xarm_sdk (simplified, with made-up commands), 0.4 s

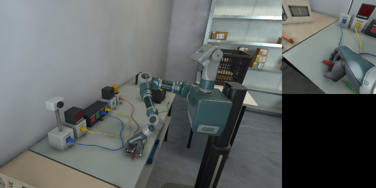R 409 199 -1, 0 49 -87, 100 0 0, 11, tips 17 28 106, 17 66 107, 6 43 74, -10 40 66, -21 39 59. Base. Camera 326 812 630, 9 -92 -39, -99 -12 5
arm.set_servo_cartesian([409.2, 199.4, -0.7, -179.7, -29.6, 89.9])
arm.set_gripper_position(100)
arm.move_thumb(17.4, 28.2, 106.1)
arm.move_index(17.4, 65.7, 107.3)
arm.move_middle(6.2, 43.3, 74.2)
arm.move_ring(-9.8, 40.2, 65.8)
arm.move_little(-21.0, 39.1, 59.3)
base.move(0.0, 0.0, 0.0)

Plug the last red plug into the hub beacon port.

arm.set_servo_cartesian([409.4, 201.3, -3.4, -179.7, -29.6, 89.8])
arm.set_gripper_position(99)
arm.move_thumb(17.5, 28.0, 106.2)
arm.move_index(17.1, 65.8, 107.3)
arm.move_middle(5.7, 43.9, 73.7)
arm.move_ring(-9.9, 40.2, 66.0)
arm.move_little(-21.1, 39.5, 59.2)
